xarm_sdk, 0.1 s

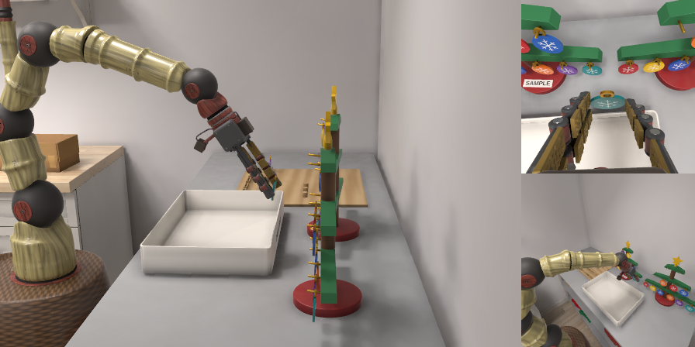R 597 -263 1023, 52 -16 -84, -31 -95 0, 47. Base. Camera 351 -1554 1410, 17 95 -26, 98 -18 -3
arm.set_servo_cartesian([597.4, -262.7, 1023.2, -179.7, -32.7, -18.2])
arm.set_gripper_position(303)
base.move(0.0, 0.0, 0.0)

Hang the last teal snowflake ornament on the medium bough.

arm.set_servo_cartesian([594.6, -319.3, 1023.6, -180.1, -32.4, -18.4])
arm.set_gripper_position(278)
